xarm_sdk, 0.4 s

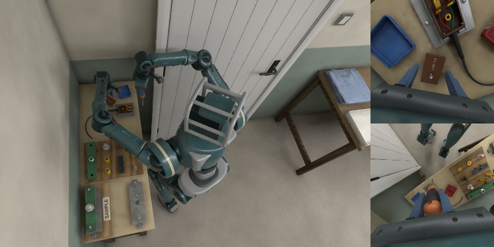R 382 100 303, -1 1 -100, -68 74 1, 33. L 598 212 25, -1 0 -100, -39 92 1, 66. Base. Camera -208 466 1307, 29 -38 -88, -59 -79 15
right.set_servo_cartesian([381.6, 99.6, 303.2, 179.3, 0.1, -137.4])
right.set_gripper_position(252)
left.set_servo_cartesian([597.9, 212.3, 25.4, 179.7, -0.2, -156.8])
left.set_gripper_position(510)
base.move(0.0, 0.0, 0.0)

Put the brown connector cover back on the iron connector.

right.set_servo_cartesian([381.6, 99.6, 303.4, 179.3, 0.1, -137.4])
right.set_gripper_position(0)
left.set_servo_cartesian([597.8, 212.2, 17.0, 179.8, -0.2, -156.7])
base.move(-0.1, 0.3, 0.0)
